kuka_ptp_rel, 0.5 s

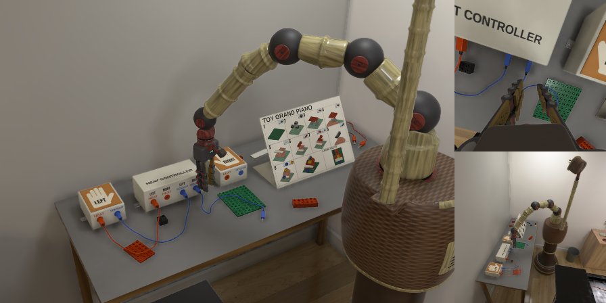R joints -26 50 28 64 0 37 16, 656 300 94, 0 0 -100, 16 -99 0, 33. Torso joints 400. Base. Camera -597 1283 1207, 64 -56 -52, -66 -75 0

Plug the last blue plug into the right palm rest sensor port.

PTP_REL {A1 0.32, A2 -8.12, A3 4.96, A4 9.48, A5 0.12, A6 -6.82, A7 -35.58}
